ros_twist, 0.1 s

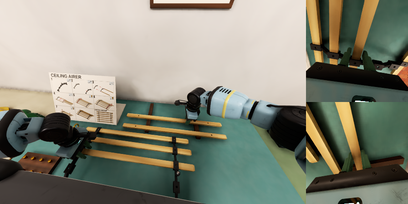R 580 -148 27, 0 1 -100, 100 1 0, 23. L 309 347 67, -1 -1 -100, -100 -1 1, 34. Base. Head 8 44. Camera 172 11 564, 71 10 -69, 14 -99 0

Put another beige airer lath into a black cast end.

right_twist: {linear: {x: -0.005, y: -0.001, z: 0.055}, angular: {x: 0.00, y: 0.00, z: 0.00}}
right_gripper: {position: 0.000}
left_twist: {linear: {x: 0.001, y: -0.009, z: 0.115}, angular: {x: 0.00, y: 0.00, z: 0.00}}
left_gripper: {position: 0.034}
cmd_vel: {linear: {x: 0.000, y: 0.000}, angular: {z: 0.00}}
head: {pan: 0.00, tilt: 0.00}
